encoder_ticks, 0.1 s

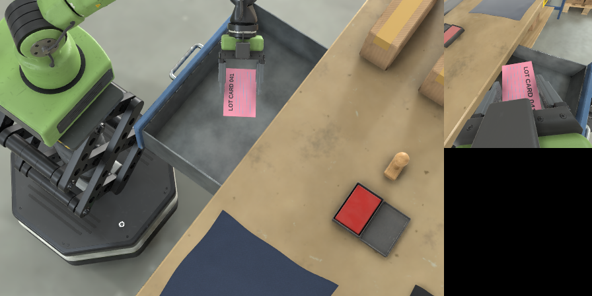R joints 29 64 2 82 65 39 75, 252 -371 868, -62 -45 -64, -58 81 0, 75. Torso joints 190. Camera -364 -724 2208, 32 21 -92, 59 -81 3
2378,2781,2066,2978,2784,2490,2904,75,190

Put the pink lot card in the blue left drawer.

2386,2811,2074,2973,2773,2472,2928,73,190
